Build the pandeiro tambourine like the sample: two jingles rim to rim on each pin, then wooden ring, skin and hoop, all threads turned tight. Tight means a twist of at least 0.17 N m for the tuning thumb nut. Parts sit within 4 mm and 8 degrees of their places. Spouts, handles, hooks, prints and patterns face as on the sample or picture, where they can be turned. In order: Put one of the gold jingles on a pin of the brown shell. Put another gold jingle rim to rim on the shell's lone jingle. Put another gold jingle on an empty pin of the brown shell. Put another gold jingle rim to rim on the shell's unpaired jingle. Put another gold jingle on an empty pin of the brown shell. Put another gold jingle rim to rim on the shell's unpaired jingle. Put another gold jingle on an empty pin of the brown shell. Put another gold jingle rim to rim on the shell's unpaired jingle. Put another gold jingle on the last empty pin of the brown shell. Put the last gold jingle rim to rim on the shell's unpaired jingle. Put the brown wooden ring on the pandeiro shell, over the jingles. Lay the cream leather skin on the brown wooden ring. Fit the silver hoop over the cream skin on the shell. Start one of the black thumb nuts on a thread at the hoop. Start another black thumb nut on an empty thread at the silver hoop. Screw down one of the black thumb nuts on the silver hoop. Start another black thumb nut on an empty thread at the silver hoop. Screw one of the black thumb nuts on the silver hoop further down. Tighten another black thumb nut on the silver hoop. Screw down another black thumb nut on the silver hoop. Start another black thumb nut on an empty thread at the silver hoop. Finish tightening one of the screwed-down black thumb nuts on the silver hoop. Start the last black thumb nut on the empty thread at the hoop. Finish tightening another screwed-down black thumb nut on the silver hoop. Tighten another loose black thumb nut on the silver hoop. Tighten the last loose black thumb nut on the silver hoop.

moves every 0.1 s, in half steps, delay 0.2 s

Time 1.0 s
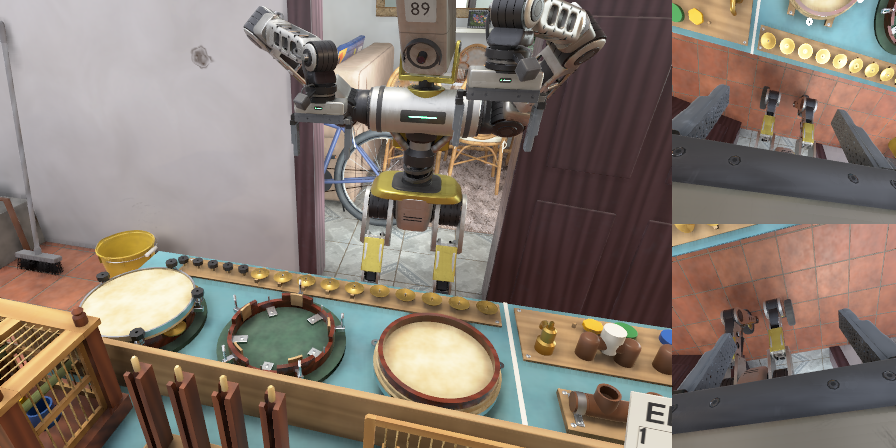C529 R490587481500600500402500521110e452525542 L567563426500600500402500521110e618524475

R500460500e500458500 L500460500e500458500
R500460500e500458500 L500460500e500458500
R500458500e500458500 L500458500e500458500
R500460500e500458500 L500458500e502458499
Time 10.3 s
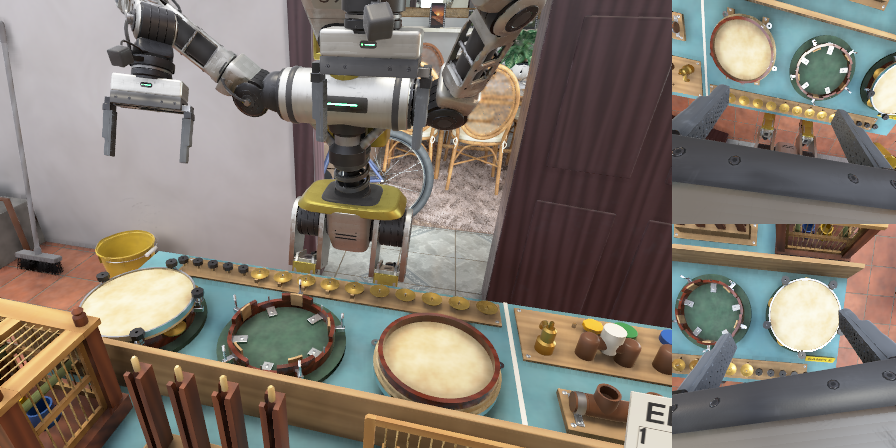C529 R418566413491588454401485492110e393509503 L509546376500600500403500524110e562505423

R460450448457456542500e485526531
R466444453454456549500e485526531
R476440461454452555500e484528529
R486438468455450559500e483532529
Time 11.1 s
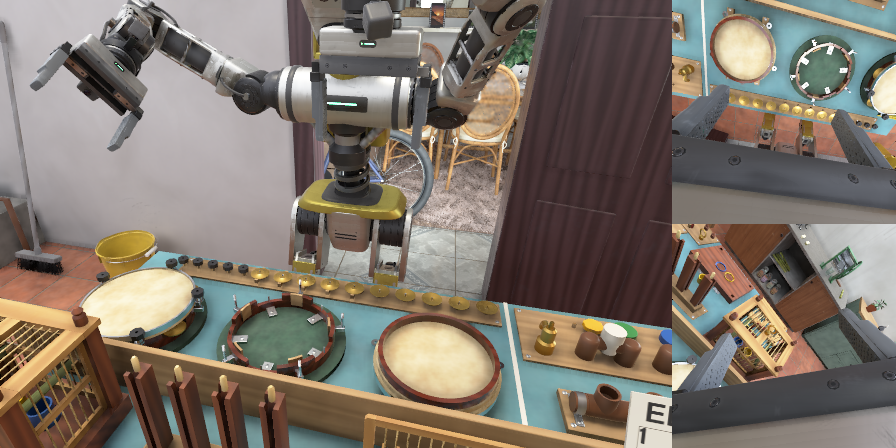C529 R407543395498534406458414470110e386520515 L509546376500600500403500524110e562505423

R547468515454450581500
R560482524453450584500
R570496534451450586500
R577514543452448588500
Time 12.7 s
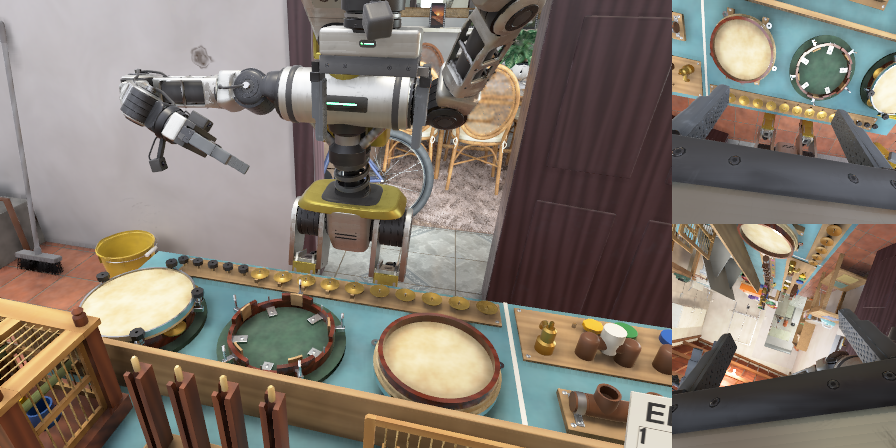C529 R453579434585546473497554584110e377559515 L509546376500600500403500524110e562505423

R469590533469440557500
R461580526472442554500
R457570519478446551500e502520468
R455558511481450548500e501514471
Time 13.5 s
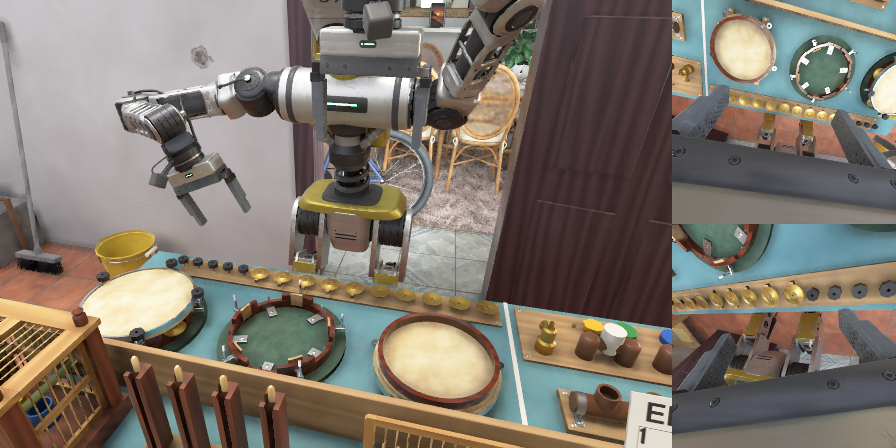C529 R438611445537593501409536519110e377569504 L509546376500600500403500524110e562505423

R464516495495470530500
R468512496494474526500
R472508495495480522500
R478504495499484519500
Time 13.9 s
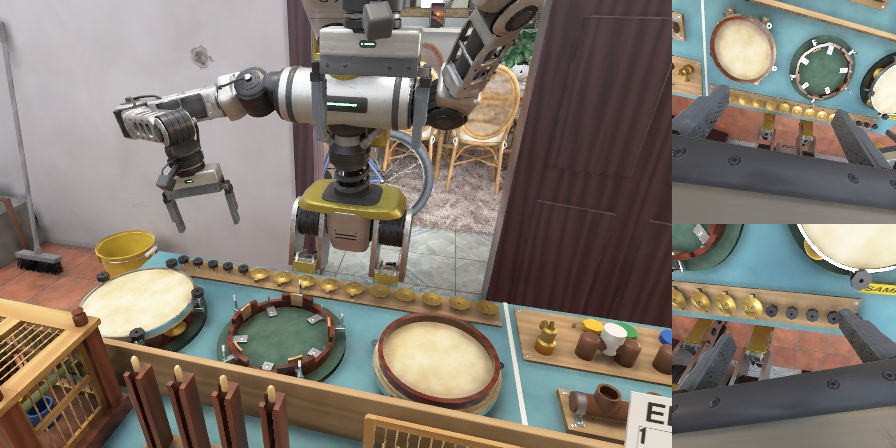C529 R430616444514599501401514494110e378572499 L509546376500600500403500524110e562505423

R484504496500488515500
R489502497498492509500
R494500500499496504500
R498500499
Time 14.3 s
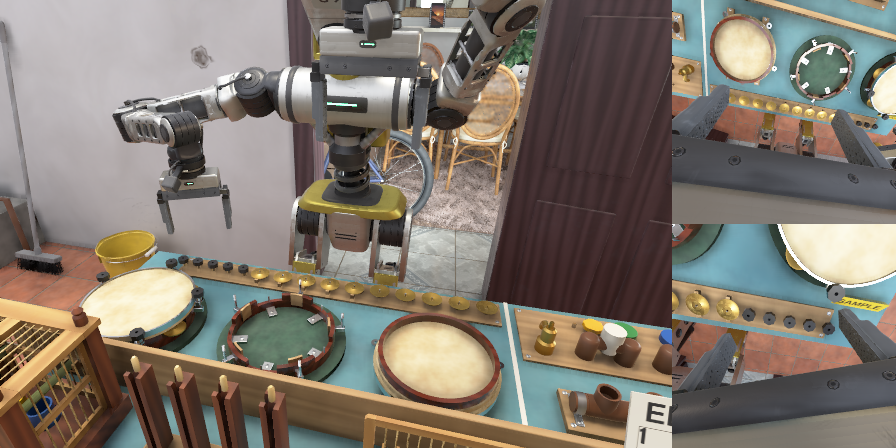C529 R426617443501600500402501482110e378573497 L509546376500600500403500524110e562505423

hold
hold
hold
R514508505500496500497 L502514510500490500500
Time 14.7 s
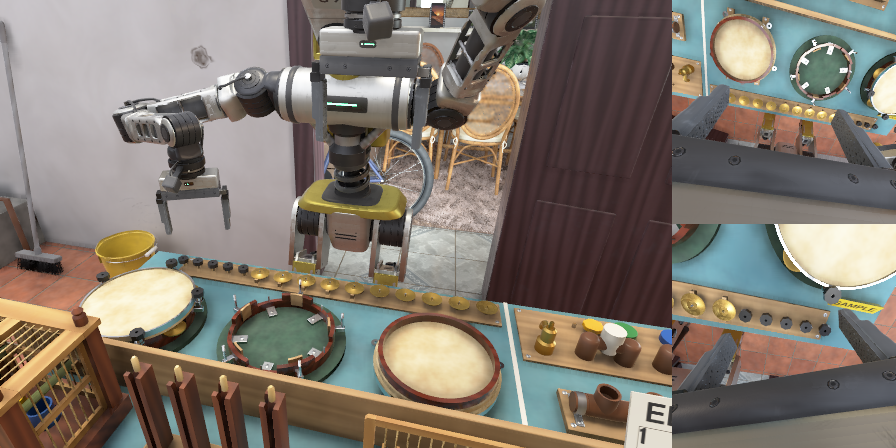C529 R425617443500600500402500481110e378573496 L509546376500600500403500524110e562505423

R533520508500490500477 L505532521500476500492
R559538514500480500500 L509558537500458500500
R579550519500472500479 L512578549500442500488e551502506
R590558523500468500500 L516590558500434500500e553506505
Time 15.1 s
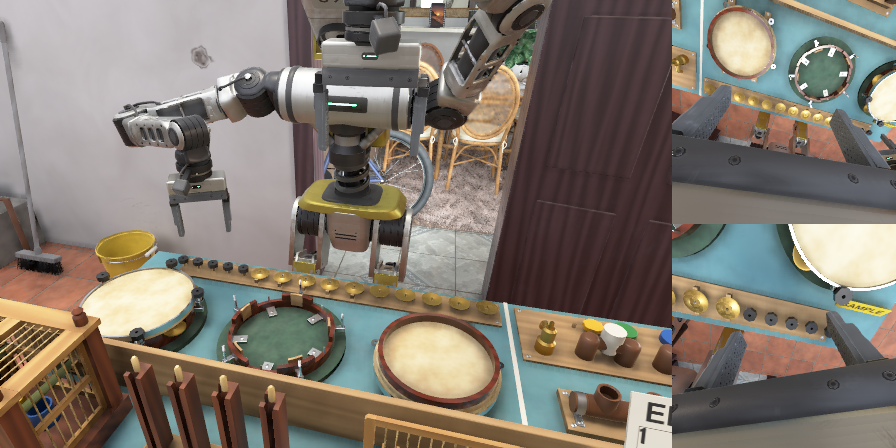C529 R430620444500600500403500476087e379575495 L510551379500600500401500512102e564505423

R592562520500468500489 L517592560500430502492e549514500
R577574518500468498500 L515594560500430502500e539514500
R557580515500470498500 L515594560500430500493e532518494
R531570509500480500500 L516594562502430500500e528522489
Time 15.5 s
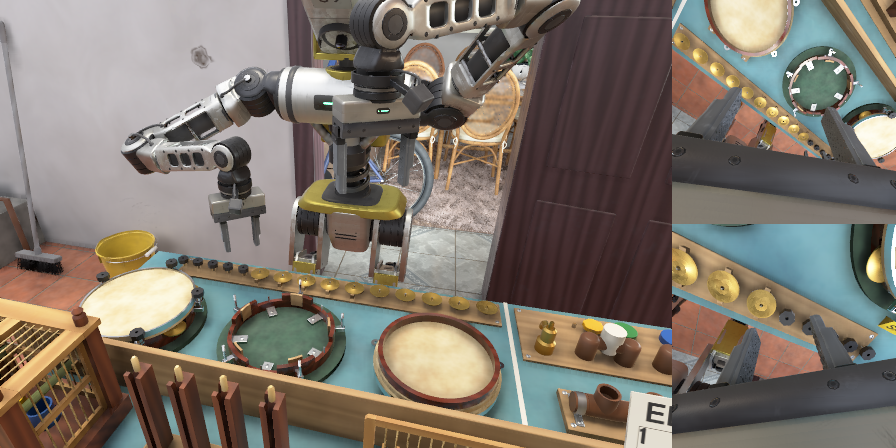C529 R448632448500600500411500454054e385588485 L513570391500600499406500465087e575506425

R513548503500488500500 L516594562502430500492e523526486
R502526500 L515594560500428500500e518532481
L515594560500428500493e514540474
L515592560500430502500e512542472
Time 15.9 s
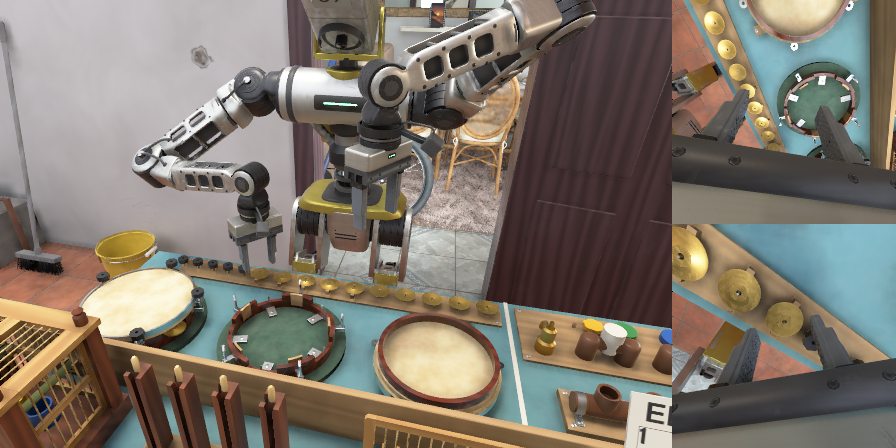C529 R454646450500600500418500443054e391596483 L516590404500600500435500424072e581510423

L515594560500430500492e504552466
L515594560500428500500e499562463
L515594560500428500500e495568462
L515594560500428500500e490578461
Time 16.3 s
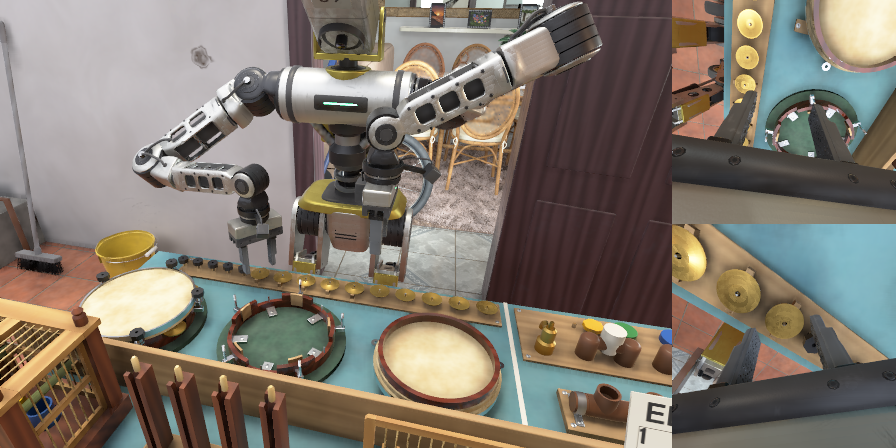C529 R454646450500600500418500443054e391596483 L519611417500600500481500402057e583520417

L514594556500430500500e493594463
L512596547500430500500e494606468
L509596535500434500497e499610478
L505576519500452500500e501590489
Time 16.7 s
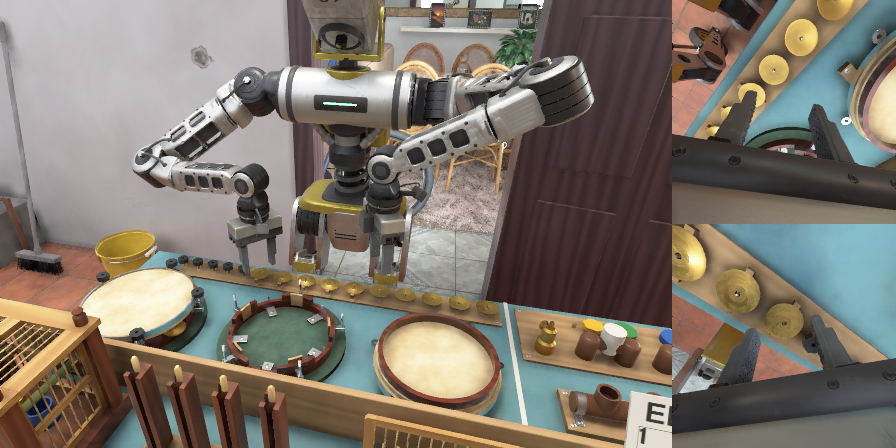C529 R454646450500600500418500443054e390596483 L522631429500600500532500405057e581537408

Re500500502 L501550506498472500500e503558497
L500524498
hold
hold
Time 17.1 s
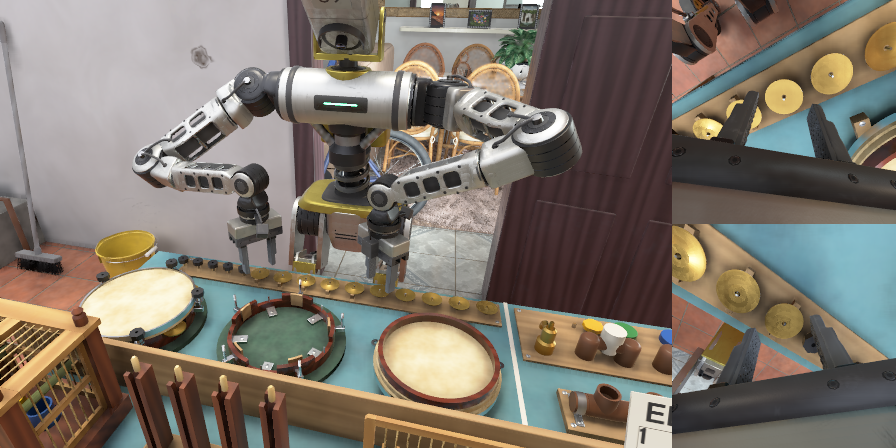C529 R454646449500600500418500443054e390596484 L523645433500600500559500419054e581555406

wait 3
R500510500 L500510502
R500520500 L500520502
R500522500 L500522500
R500518500 L500518500
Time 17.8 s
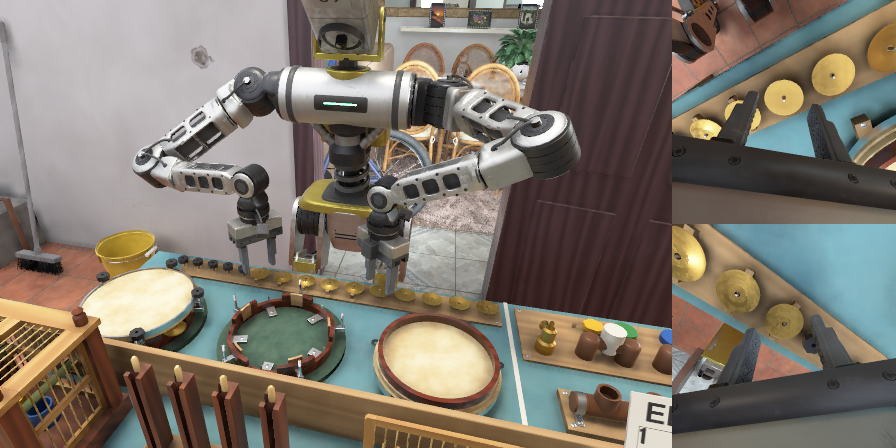C529 R454647449500600500418500443054e391596484 L523646433500600500559500419054e580557405

R500510500
hold
L500500500
R500500500500500500460 L500500500500498500460
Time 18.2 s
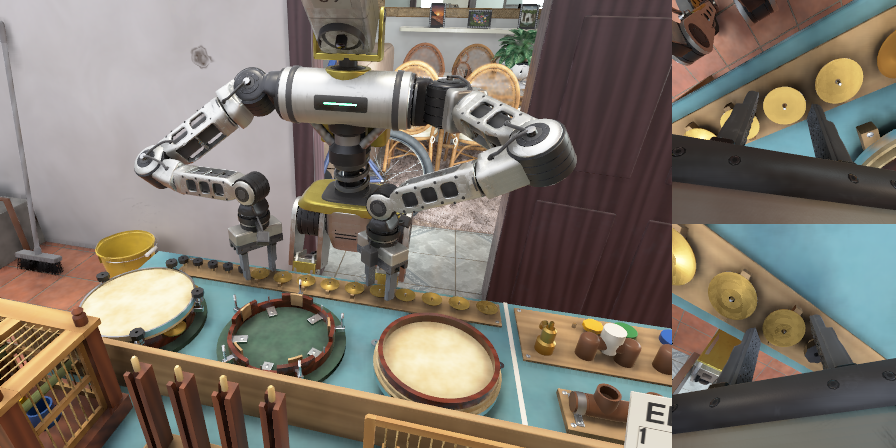C529 R454650450500600500418500443054e391597485 L523650433500600500559500419054e580560405

R500500500500500500460 L500500500500498500460
R500500500500500500460 L500500500500500500460
R500500500500500500490 L500500500500500500490
R500494500500500500490 L500494500500500500490
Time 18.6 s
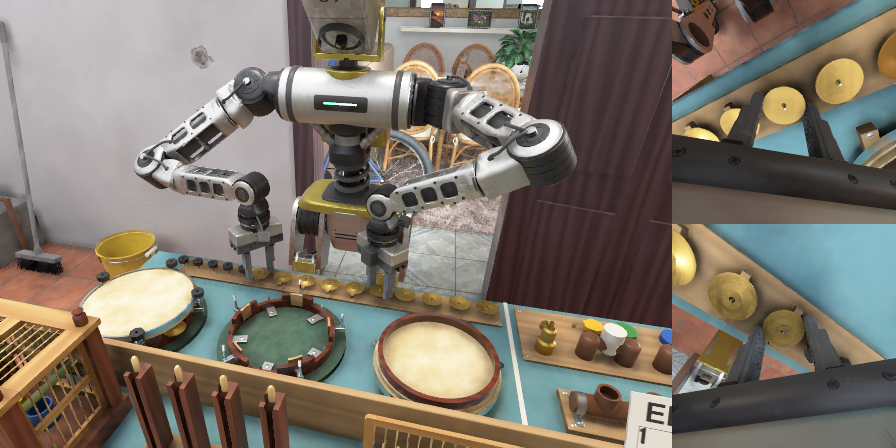C529 R454650449500600500418500443043e391597485 L523650433500600500559500420043e580560405

R500482500500500500490 L500482500500500500490
R492466500 L498464499
R476452504 L491444498500496500500
R452456506 L468438494500492500500e482456494
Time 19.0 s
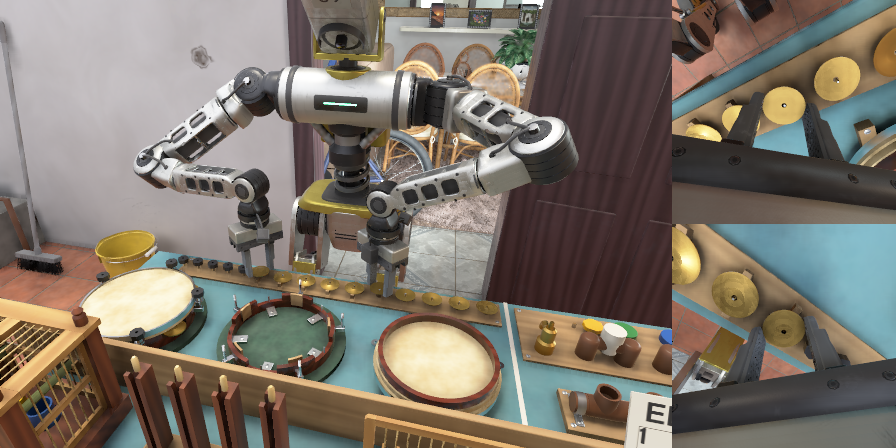C529 R454648449500600500418500443043e391597484 L523647433500600500559500420043e580559405

R426474510 L437450487502488500500e450468488
R422490511e456434565 L411470483502486500500e422486484
R440498509 L400488480500486500500e412502485
R466500502 L398498478498488500500e409510490
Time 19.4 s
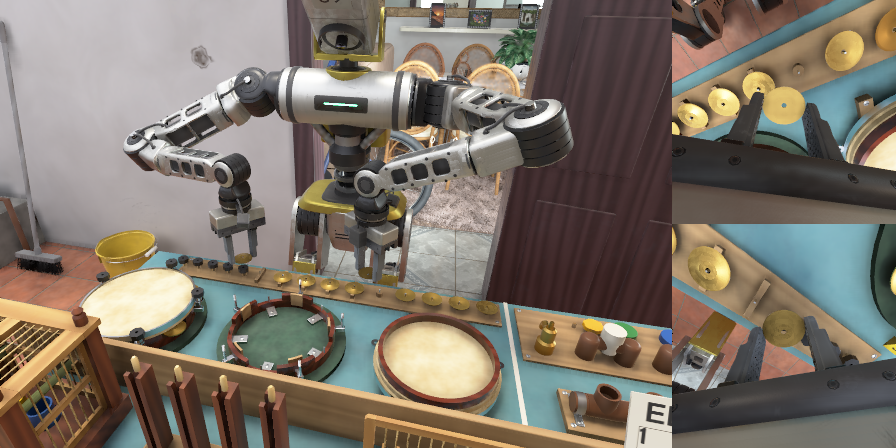C529 R442641451500600500418500443043e384588490 L514636431500600500565500424043e576551404

L398502478500488502500e411512498
R498498500 L398500478500486502500
R500498500 L398498478500486502500
L398500480498488500500
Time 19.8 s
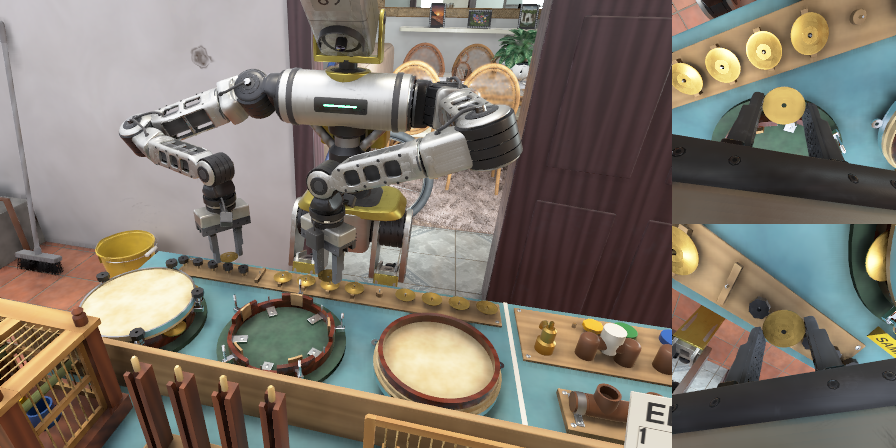C529 R436640452500600500418500443043e380581497 L492635426500600501572500430043e557553402

L398502480498488500500
L411508483498488500500
L436518485500490502500
L463522491500494502500
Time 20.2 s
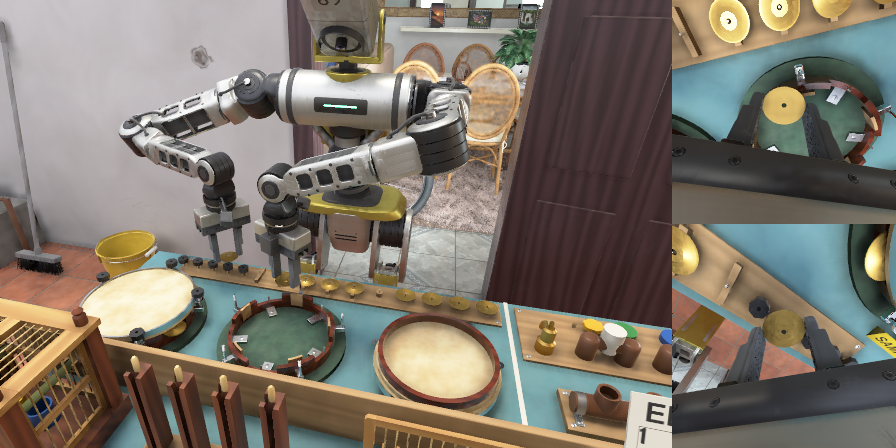C529 R436640452500600500418500443043e380581497 L471635422501600500578500437043e538556405

L484522496
L498514499
L502506500
L502502500
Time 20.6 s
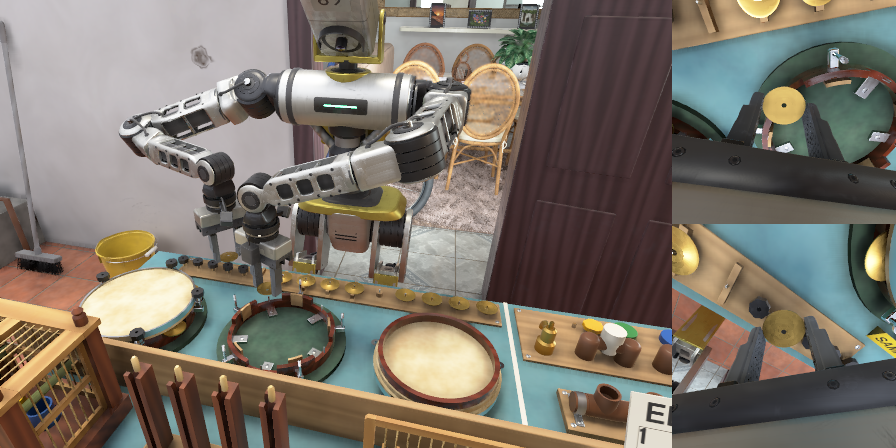C529 R436640452500600500418500443043e380581497 L464640421500600501580500440043e530560408

hold
hold
L502506500
L502514500
L500518498
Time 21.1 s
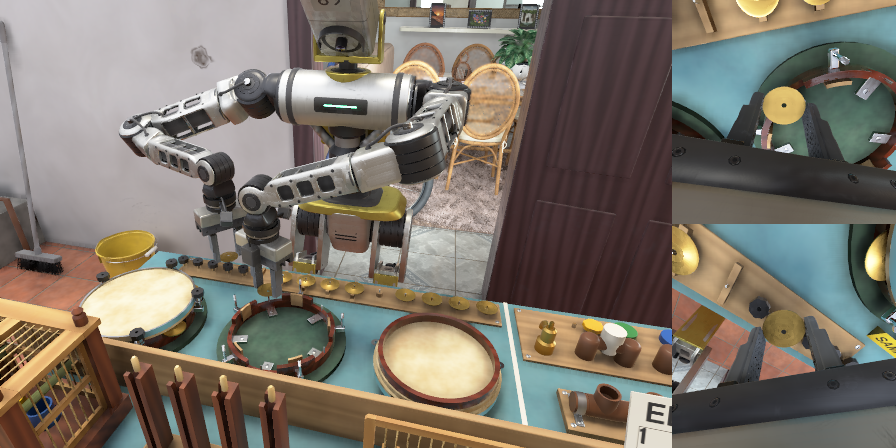C529 R436640452500600500418500443043e380581497 L464640420500600500580500440043e530561408

L500516500
L500514500
L500514500
L498514500
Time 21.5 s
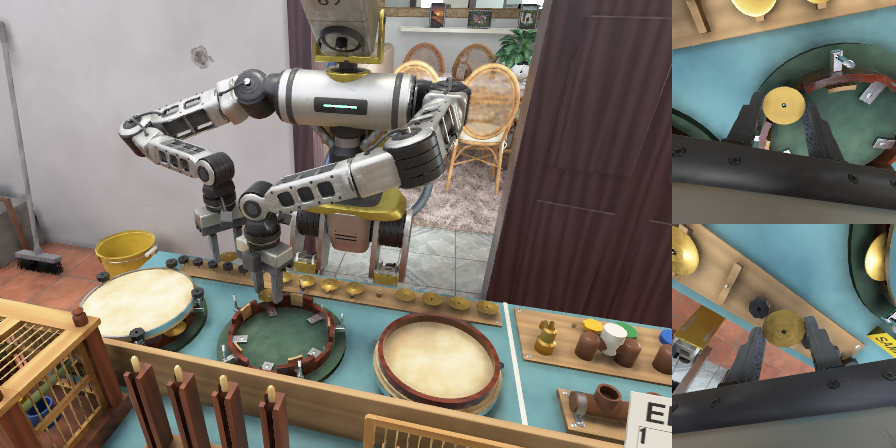C529 R436640452500600500418500443043e380581497 L464644420500600501580500440043e530563408

L500514500
L500508500
L500502500500500500511
L500500500
